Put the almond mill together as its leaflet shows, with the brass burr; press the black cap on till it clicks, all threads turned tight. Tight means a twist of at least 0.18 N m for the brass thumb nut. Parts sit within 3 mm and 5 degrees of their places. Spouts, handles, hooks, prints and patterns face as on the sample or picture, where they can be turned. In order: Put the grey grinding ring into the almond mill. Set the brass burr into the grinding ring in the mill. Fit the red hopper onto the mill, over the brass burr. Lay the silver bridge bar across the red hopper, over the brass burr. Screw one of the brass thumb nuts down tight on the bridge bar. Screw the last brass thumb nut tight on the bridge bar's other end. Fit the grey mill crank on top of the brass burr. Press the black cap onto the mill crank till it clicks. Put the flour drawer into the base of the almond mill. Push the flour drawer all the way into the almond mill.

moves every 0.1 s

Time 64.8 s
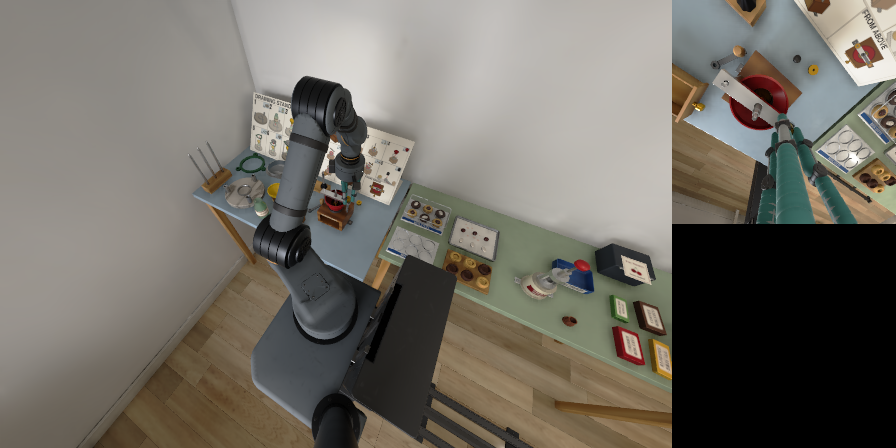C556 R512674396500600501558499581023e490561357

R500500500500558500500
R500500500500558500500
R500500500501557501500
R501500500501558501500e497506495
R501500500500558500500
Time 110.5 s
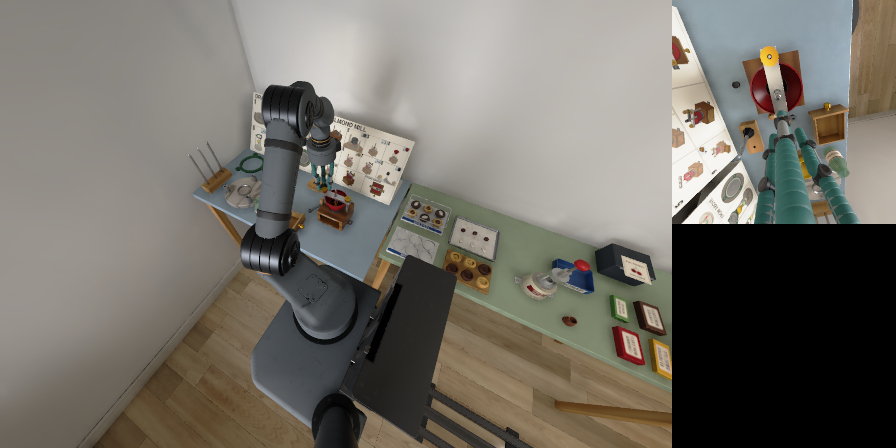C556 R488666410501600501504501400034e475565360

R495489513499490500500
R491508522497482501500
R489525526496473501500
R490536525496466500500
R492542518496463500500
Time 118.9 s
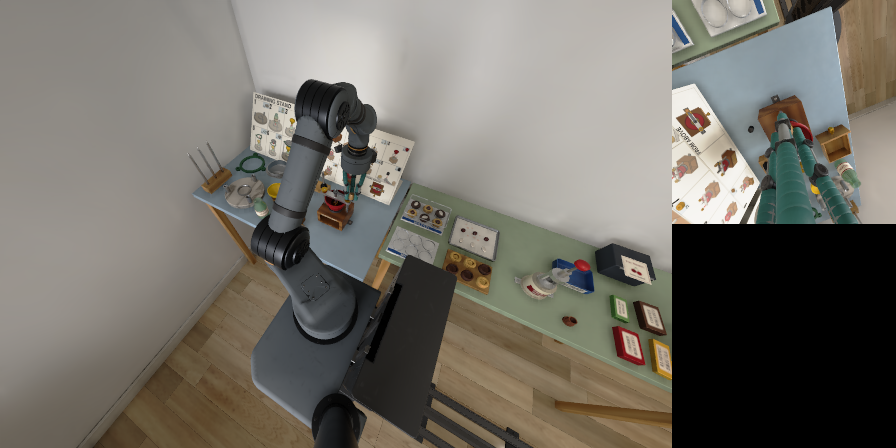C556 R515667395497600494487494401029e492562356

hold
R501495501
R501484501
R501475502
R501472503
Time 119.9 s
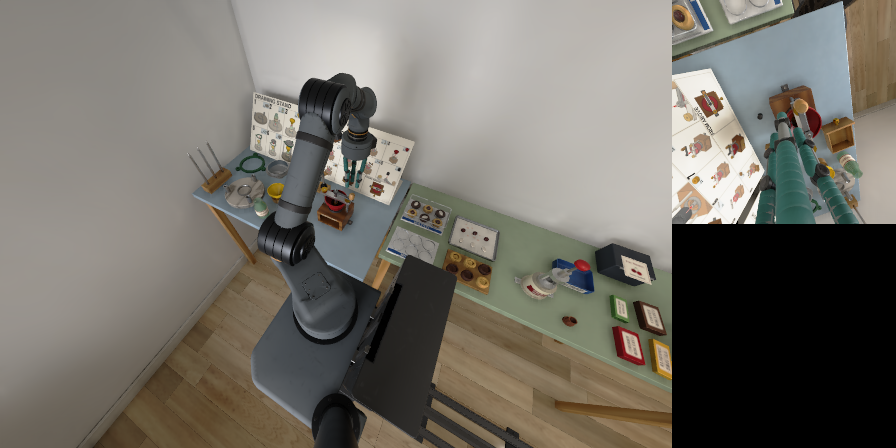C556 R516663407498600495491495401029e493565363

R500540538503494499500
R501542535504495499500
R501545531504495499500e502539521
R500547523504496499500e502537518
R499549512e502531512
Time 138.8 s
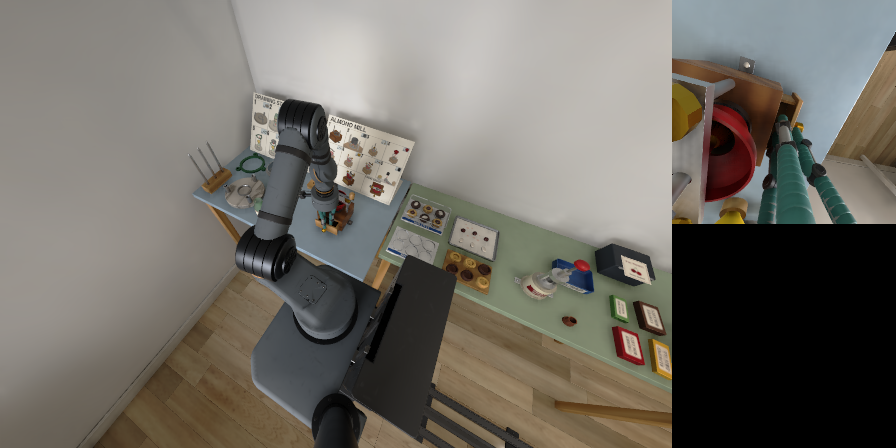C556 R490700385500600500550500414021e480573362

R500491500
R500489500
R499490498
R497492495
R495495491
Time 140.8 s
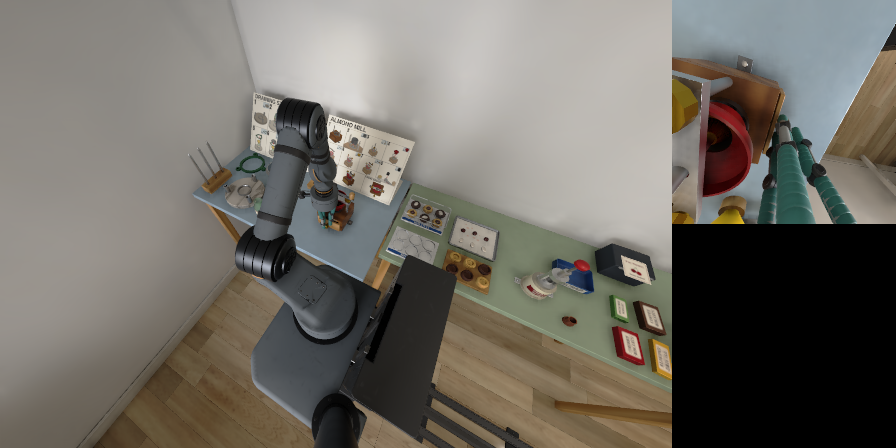C556 R489699385500600500550500414021e480572361

R501501501
R500500501
hold
hold
hold
R495494492
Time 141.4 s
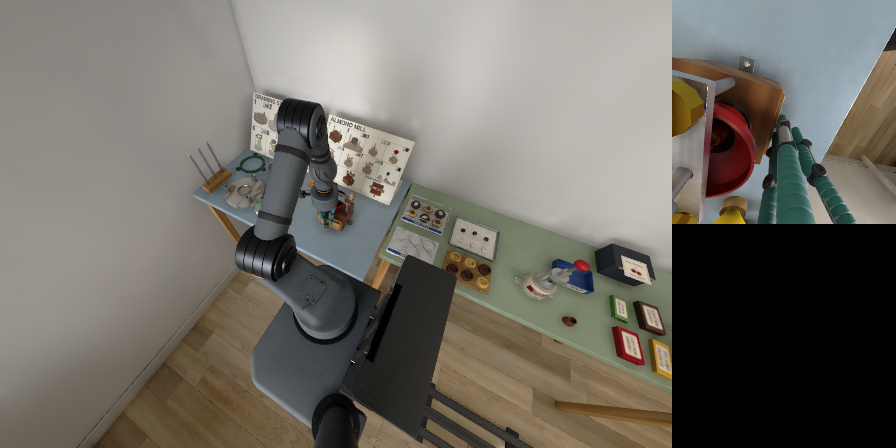C556 R489699385500600500550500414021e480573361

R488486485
R480474482
R475464484
R474458489
R474456494499500500540
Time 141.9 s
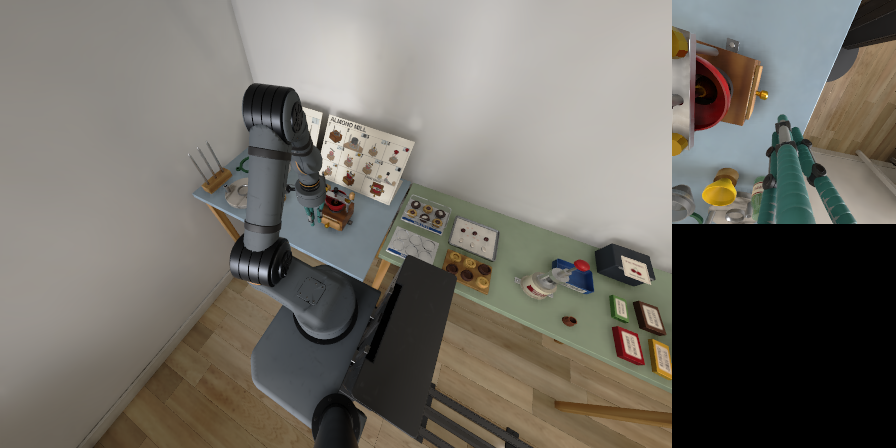C556 R477681377500600501550501414021e470560348

R475457497499500500540
R478460499499500500540
R483469501499500500540
R489480502499500500540
R495491501500500501540
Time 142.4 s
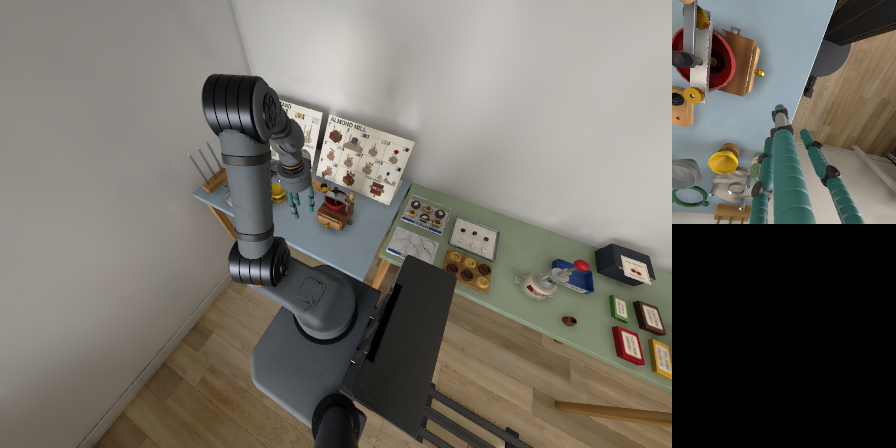C556 R468664377501600500550500414058e462550335

R499497501500500501540
R500500500500500500540
R500500500500500500538
hold
hold
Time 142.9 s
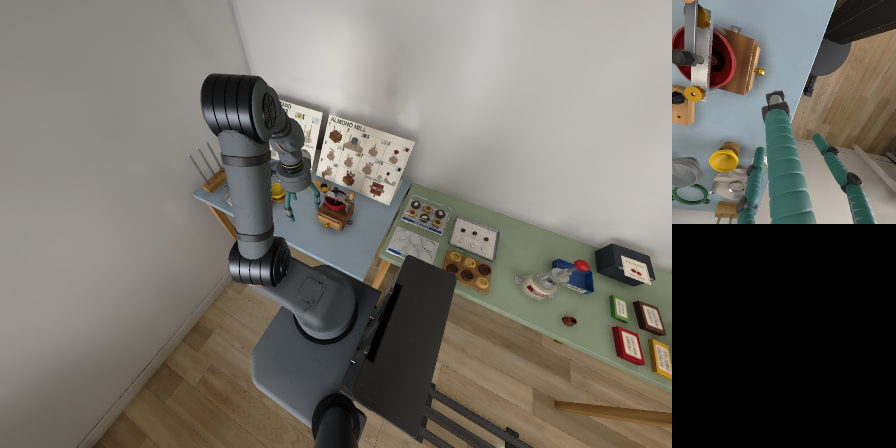C556 R468664377500600501550501414103e462550334

hold
hold
hold
hold
hold
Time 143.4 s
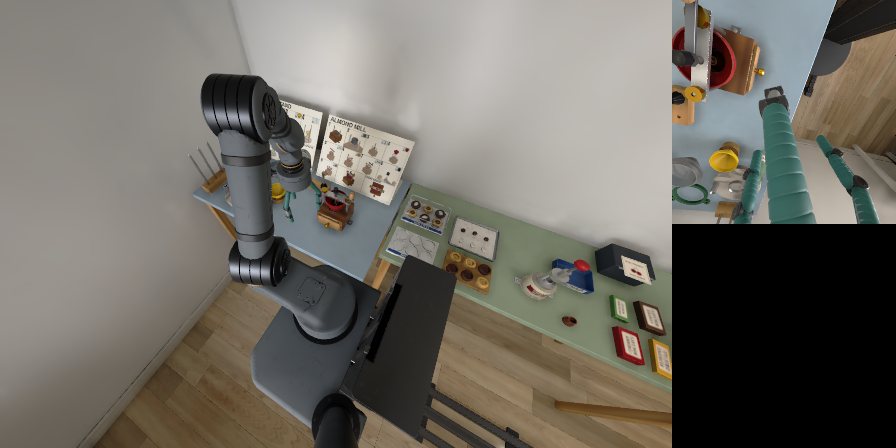C556 R468664377500600501550501414110e462550334

hold
hold
hold
hold
hold
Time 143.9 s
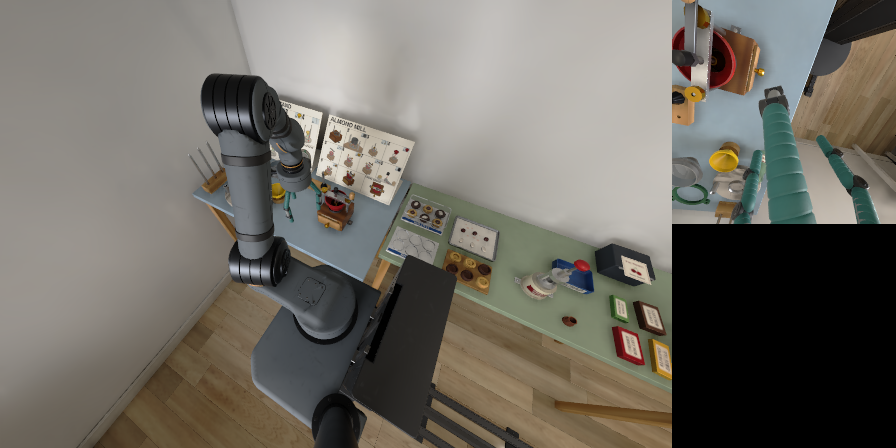C556 R468664377500600501550501414110e462550334

done
